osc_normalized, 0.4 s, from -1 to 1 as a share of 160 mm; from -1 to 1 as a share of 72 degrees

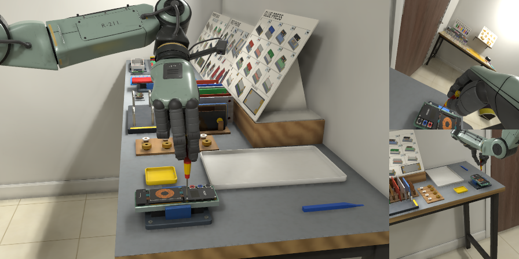R 576 -217 140, -1 -11 -99, -52 -85 10, 1, tips 22 45 149, 31 67 151, 8 63 149, -14 51 69. Base. Camera 245 -787 425, 49 80 -35, 85 -52 0

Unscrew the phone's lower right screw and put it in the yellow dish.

[-0.002, 0.000, -0.026, 0.000, 0.000, 0.000, 1.00, 0.000, 0.000, 0.000, 0.000, 0.000, 0.000, 0.004, 0.007, 0.000, 0.000, -0.003, 0.010, 0.000, 0.000, 0.000]
